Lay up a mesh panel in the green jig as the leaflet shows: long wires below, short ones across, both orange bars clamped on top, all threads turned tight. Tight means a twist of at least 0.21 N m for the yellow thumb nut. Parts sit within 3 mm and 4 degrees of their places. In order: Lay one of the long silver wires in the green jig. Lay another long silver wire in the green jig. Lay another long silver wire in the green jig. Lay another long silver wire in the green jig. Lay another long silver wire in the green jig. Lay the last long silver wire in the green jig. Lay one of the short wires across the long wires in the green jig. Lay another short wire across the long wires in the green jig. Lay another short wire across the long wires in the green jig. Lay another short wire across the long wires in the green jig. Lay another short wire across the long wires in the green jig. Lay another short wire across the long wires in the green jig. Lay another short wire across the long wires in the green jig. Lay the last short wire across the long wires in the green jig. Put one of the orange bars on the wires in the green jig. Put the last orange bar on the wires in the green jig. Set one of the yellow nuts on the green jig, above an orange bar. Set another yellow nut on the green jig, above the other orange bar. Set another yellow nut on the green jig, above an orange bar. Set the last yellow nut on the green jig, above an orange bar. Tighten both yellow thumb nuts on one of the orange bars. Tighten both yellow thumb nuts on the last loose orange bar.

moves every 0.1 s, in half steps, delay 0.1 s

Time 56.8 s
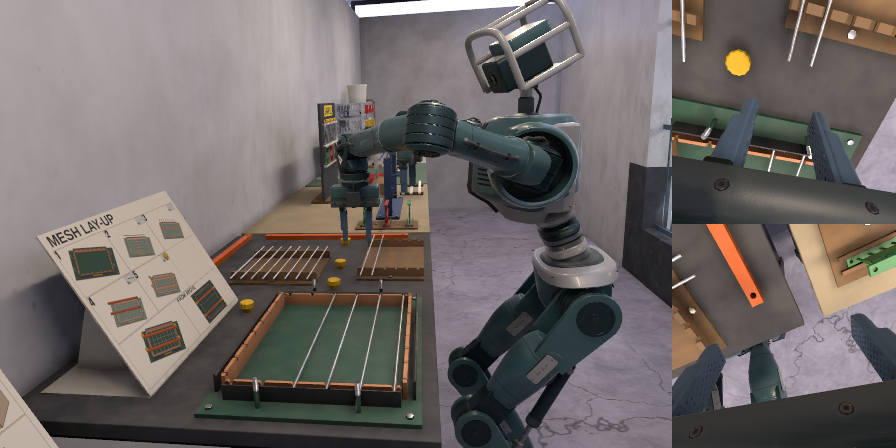C513 R556571683500600500535500594110e618532722 L512580562500600500599500485044e540512494

L529484603e469478581
L528484601e472480584
L528484599e477482587
L530486601500498500500
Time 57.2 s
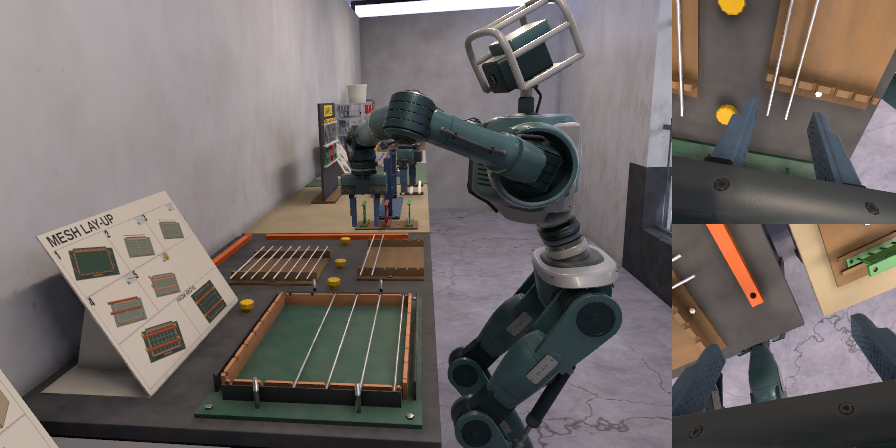C513 R556571683500600500535500594110e618532722 L518576584501600500599500485044e534507512

L528486601
L528484601
L527484595e502488589
L523488577
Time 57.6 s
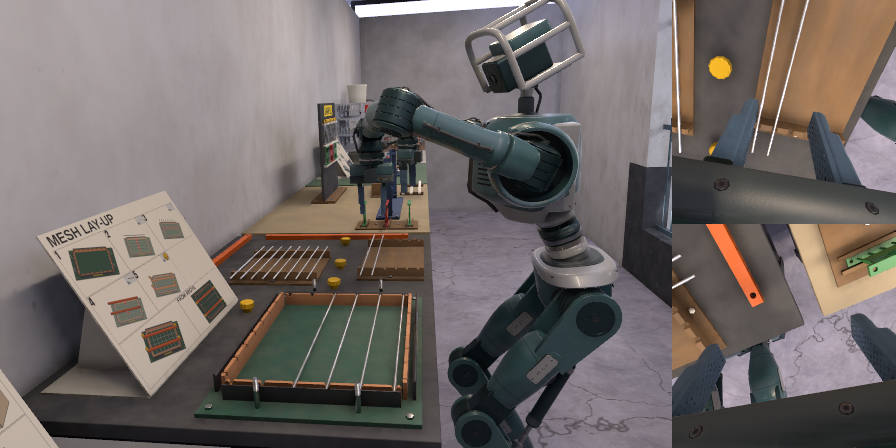C513 R556571683500600500535500594110e618532722 L524573606501600500599499486044e532505532

L514492553
L508496527
hold
L500500500
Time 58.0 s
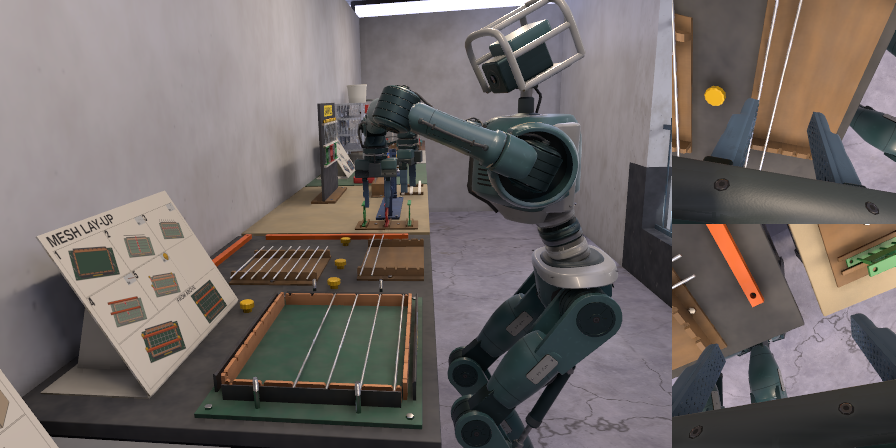C513 R556571683500600500535500594110e618532722 L526572613500600500599500486044e533505539

hold
L498504500500500500474
L498520500
L500542500
L500568498500502500500
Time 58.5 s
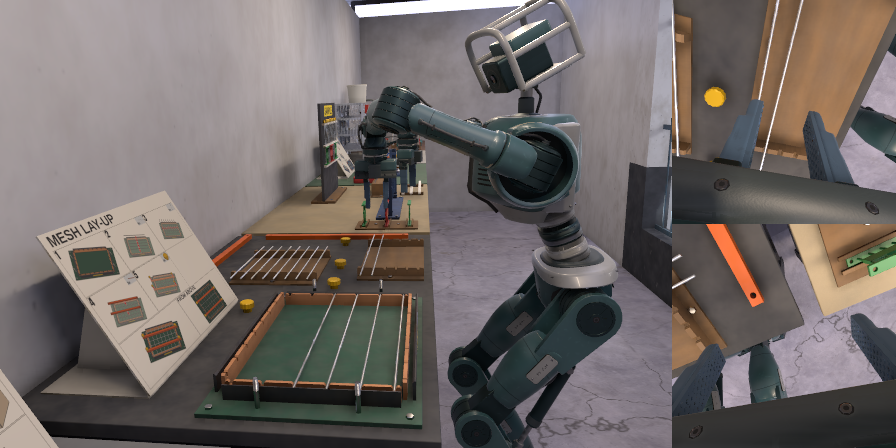C513 R556571683500600500535500594110e618532722 L526574613500600500599500486032e533506539

L499588498e486538507
L499594498e487540511
L499590498e489540512
L500574500e491534510
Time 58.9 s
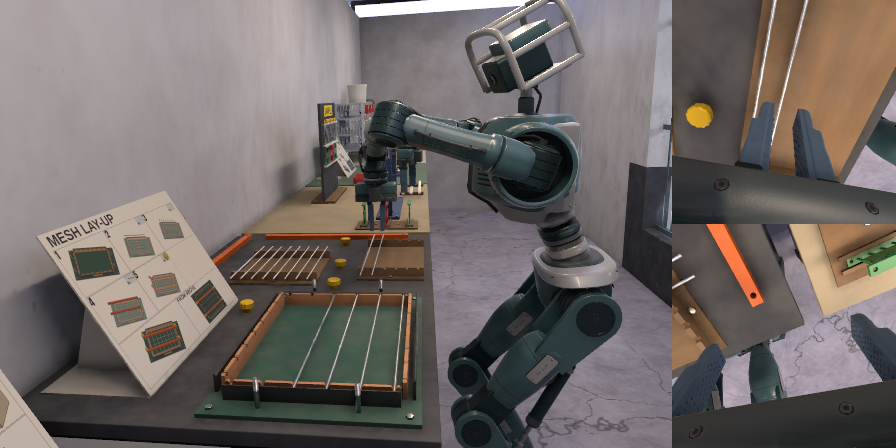C513 R556571683500600500535500594110e618532722 L526593613500600500599499485018e529516541

L498556500
L500544500
L500536500
L500520500
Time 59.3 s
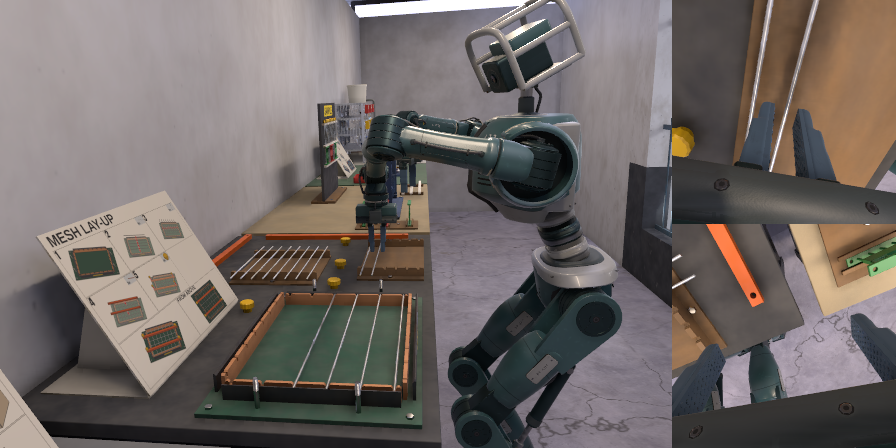C513 R556571683500600500535500594110e618532722 L526606613501600500599499485018e528522543

hold
hold
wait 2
L500500500500500500482
hold
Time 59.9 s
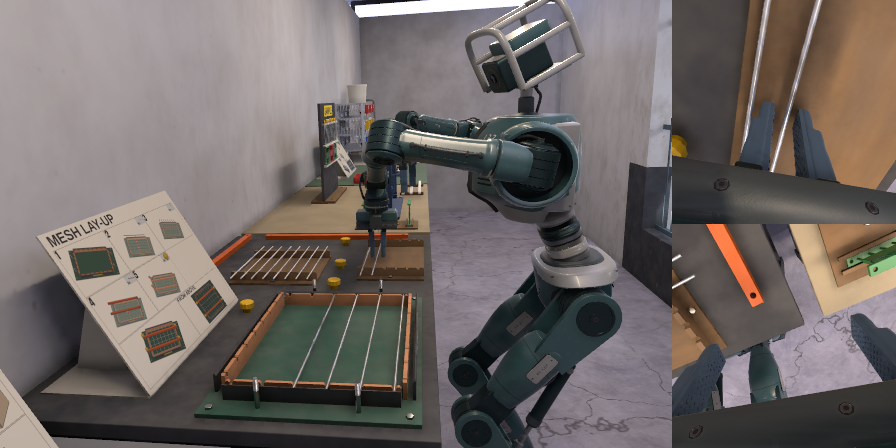C513 R556571683500600500535500594110e618532722 L526607613500600500599500485018e528522543

hold
hold
hold
hold
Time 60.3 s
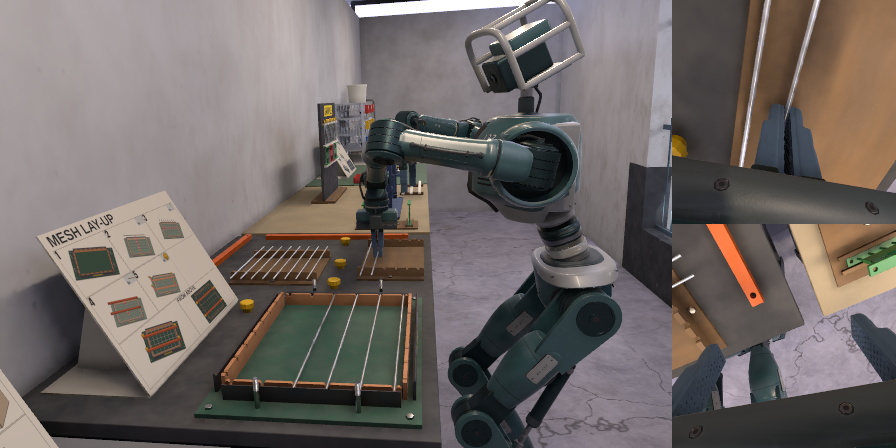C513 R556571683500600500535500594110e618532722 L526607613500600500599500485003e528522543

L500476500
L499452496
L492434480e507458469
L484432455
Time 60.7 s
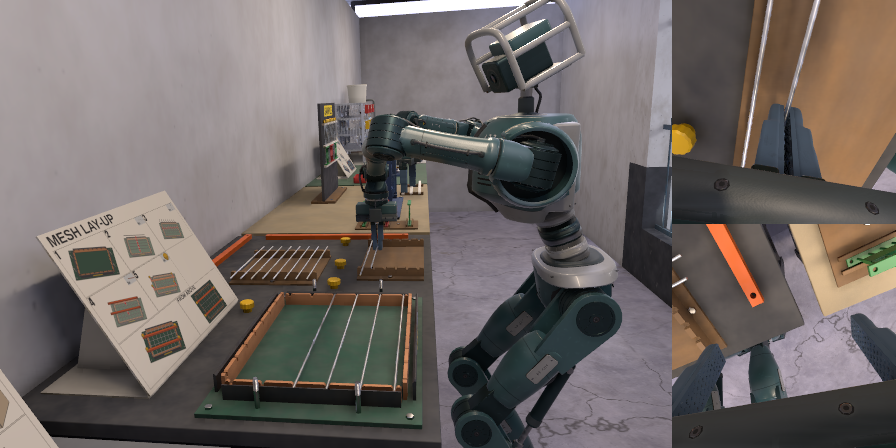C513 R556571683500600500535500594110e618532722 L525599611500600500599500485003e529517540

L473452430
L464482409
L460498400e507496409
L462500399e513496411
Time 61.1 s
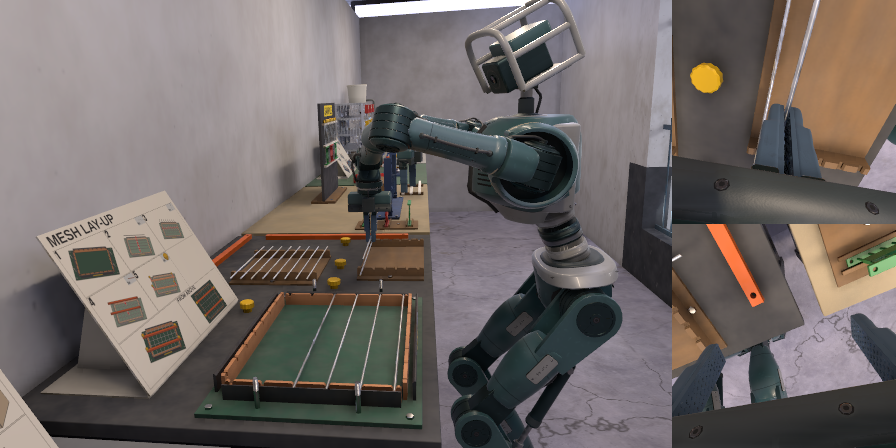C513 R556571683500600500535500594110e618532722 L518592593500600500599500485003e530514522

L464500401e518498414
L462502401
L459502402
L459500402
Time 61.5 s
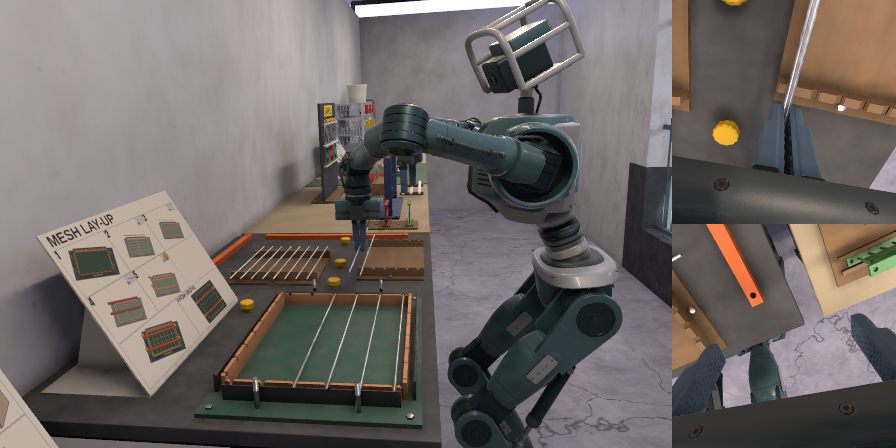C513 R556571683500600500535500594110e618532722 L510593571500600500599500485003e534515503

L462500401e531508429
L462500401500500502500e534506434
L461500403e535510440
L462502401e533514446
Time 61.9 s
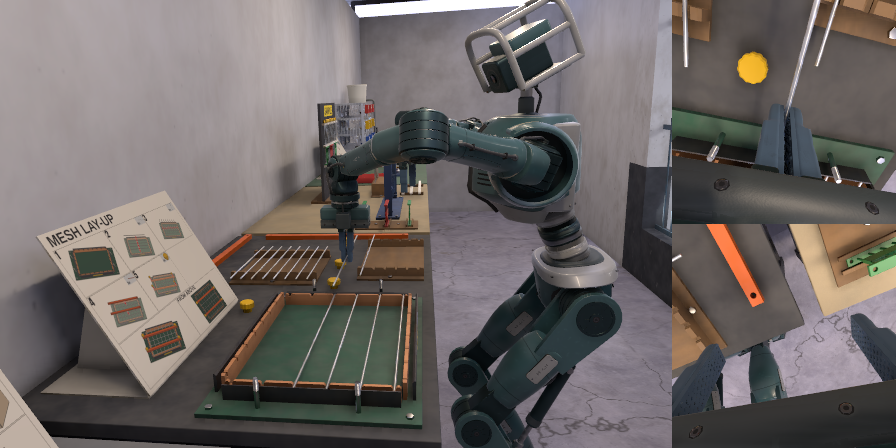C513 R556571683500600500535500594110e618532722 L502593550500600500599500484003e542517489

L462500401e532514452
L461500403e530514458
L462500401e529514464
L462500401e526514469
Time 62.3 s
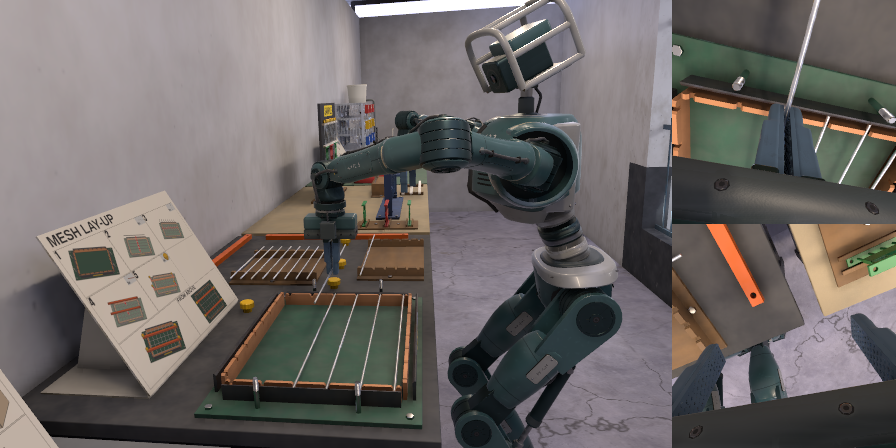C513 R556571683500600500535500594110e618532722 L493593528500600500599500484003e548521479

L461500403e520512476
L462502401500500500500e515514481
L462500401e511512486
L461500405e506510493
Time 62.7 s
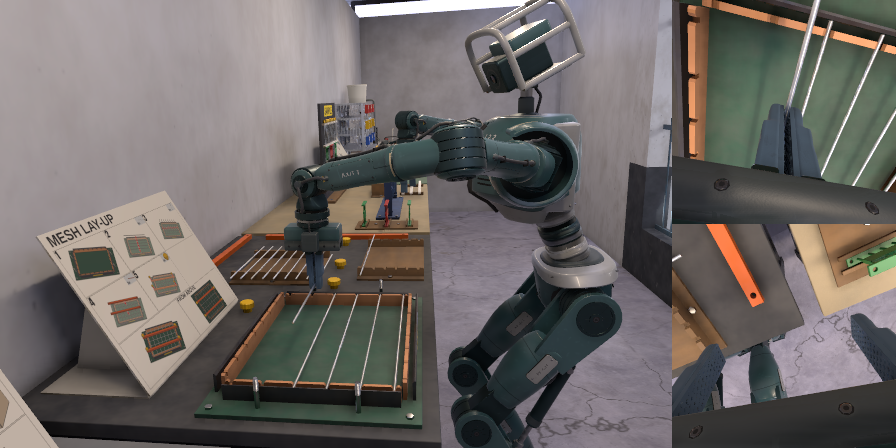C513 R556571683500600500535500594110e618532722 L485593507500600501599500484003e552523475

L461500403e500508498
L464502407
L471500423
L479500450
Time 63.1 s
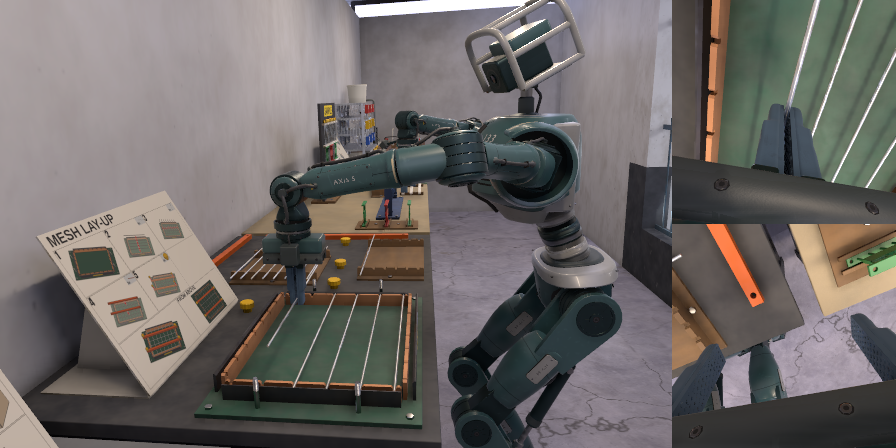C513 R556571683500600500535500594110e618532722 L478593487500600501599500484003e551526475

L489500475
L496500493
hold
hold
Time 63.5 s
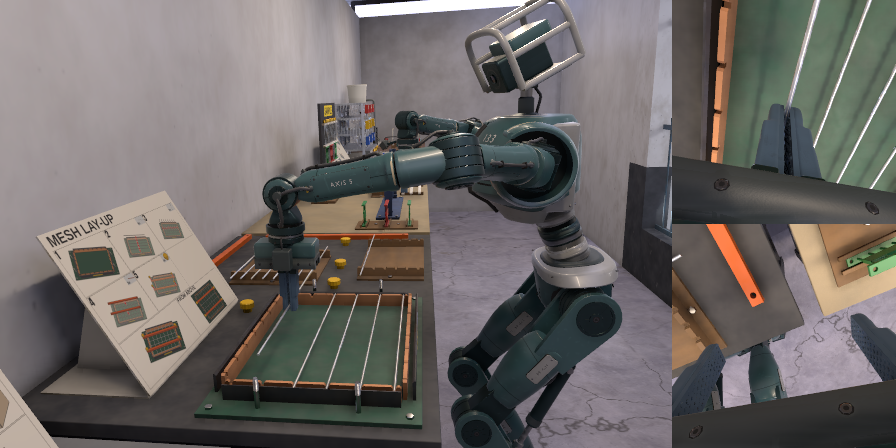C513 R556571683500600500535500594110e618532722 L476593484500600500599500484003e550526476

L500518498
L500538498
L500548498
L500544498
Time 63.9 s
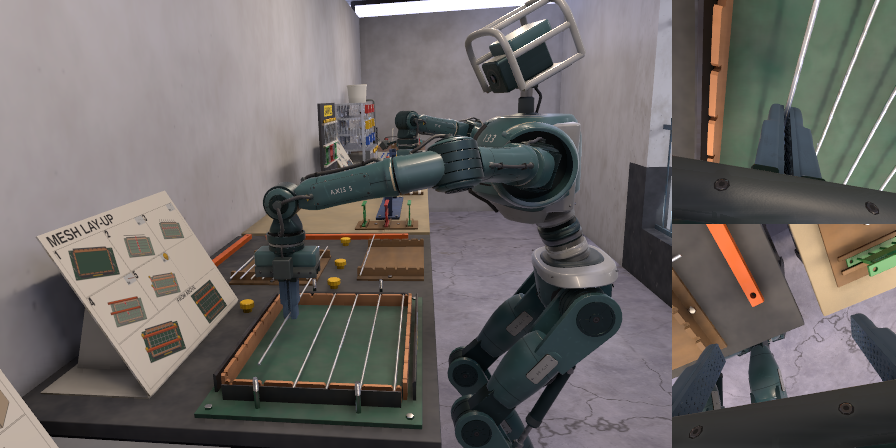C513 R556571683500600500535500594110e618532722 L476600483500600500599500484003e550529476

L500532498
L500524500
L500518502
L500514500e495496505
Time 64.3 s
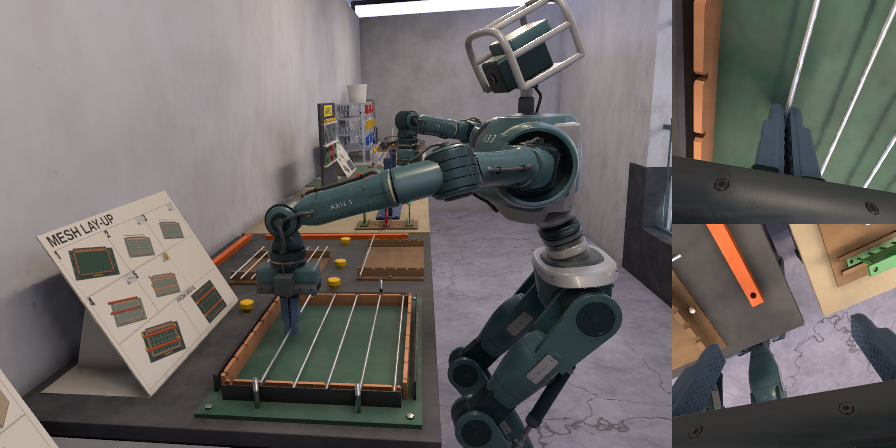C513 R556571683500600500535500594110e618532722 L476606483500600500599500484003e549531476

L500508500e497496503
L500504500500500500513
hold
hold
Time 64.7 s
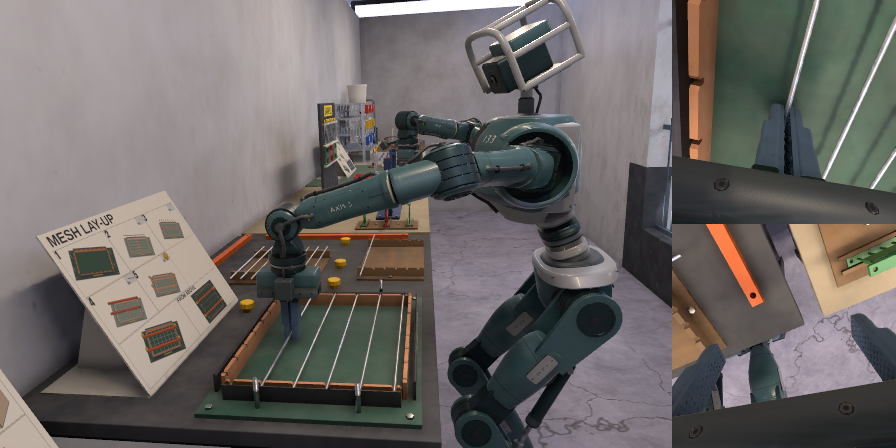C513 R556571683500600500535500594110e618532722 L476607483500600500599500484011e549531477

L500500500
hold
hold
L500476500
L501452502500500500528
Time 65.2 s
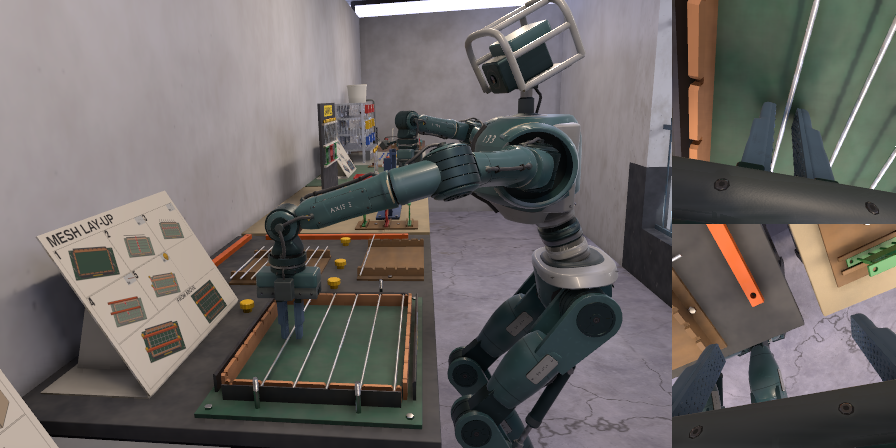C513 R556571683500600500535500594110e618532722 L476605483500600500599500484016e549530476

L507432522
L514426544
L522444571e514468495
L530470589
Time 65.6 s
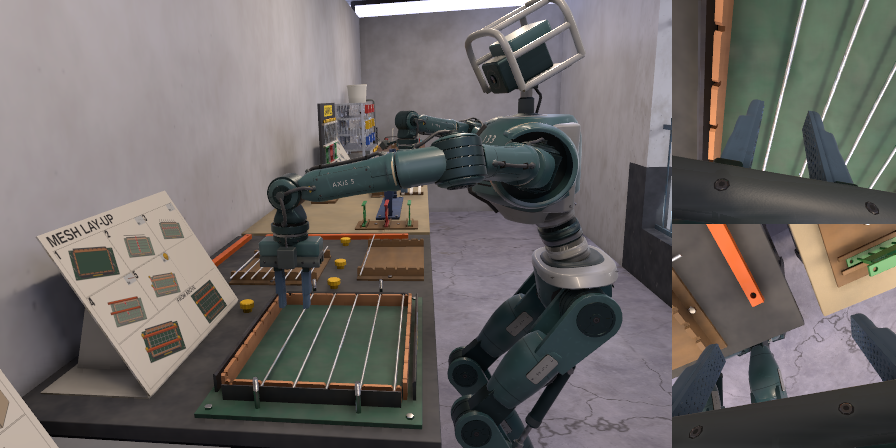C513 R556571683500600500535500594110e618532722 L479591492500600500599500484044e552524475

L534482600
L533484602
L534484600e488478518
L534486600
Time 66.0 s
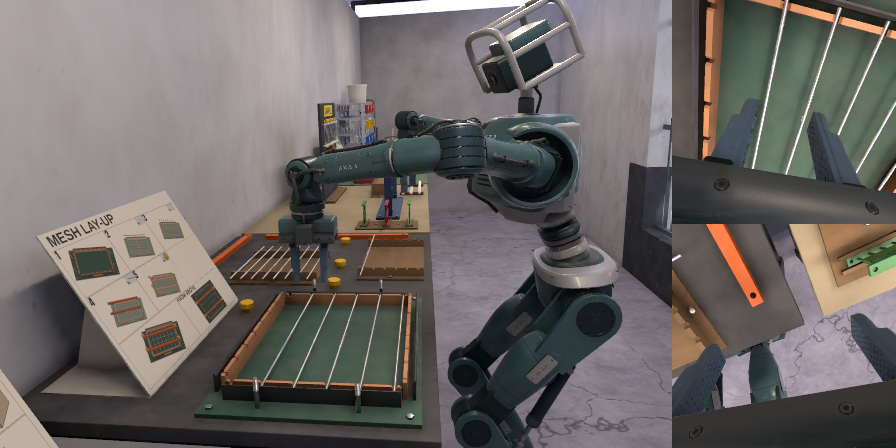C513 R556571683500600500535500594110e618532722 L486588514500600500599500485044e551521477

L533486602
L532484600
L532484600e475478537
L534484600e473474543
